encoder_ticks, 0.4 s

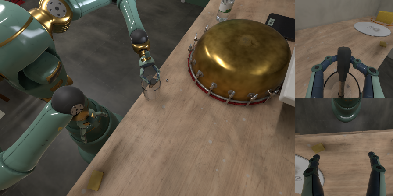R joints 79 30 -67 112 85 -109 -12, 353 -56 167, 0 0 -100, 0 100 0, 83, tips 0 -50 96, 0 49 97. L joints 49 82 -65 123 -104 10 -91, 411 189 151, 70 -61 -37, -66 -75 -1, 16, tips 0 13 95, 0 -14 96. Torso joints 424. Camera 610 -99 648, -31 38 -87, 84 53 -7
2952,2394,1285,3324,3010,807,1915,83,0,-50,96,0,49,97,2611,2983,1312,3447,862,2157,1010,16,0,13,95,0,-14,96,424

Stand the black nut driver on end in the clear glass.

2952,2394,1285,3324,3010,807,1915,83,0,-49,96,0,49,97,2577,2975,1274,3421,869,2098,959,1,0,-14,77,0,23,64,424
